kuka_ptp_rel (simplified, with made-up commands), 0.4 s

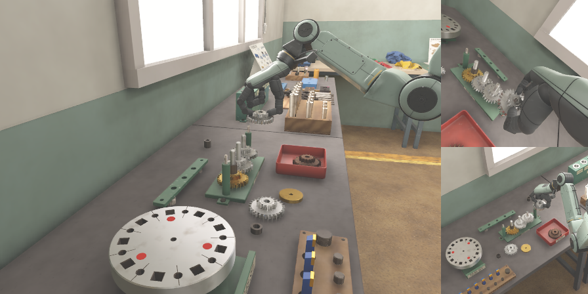R joints 25 15 103 30 -91 -36, 609 -109 139, 1 9 -100, 94 35 4, 22, tips 22 28 129, 22 84 131, 8 54 76, -13 51 67. Torso joints 743. Base. Camera 417 767 395, 32 -87 -37, -94 -34 -1

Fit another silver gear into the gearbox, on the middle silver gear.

PTP_REL {A1 -10.76, A2 -0.31, A3 1.14, A4 -3.54, A5 2.23, A6 6.06}
GRIP(7.3)
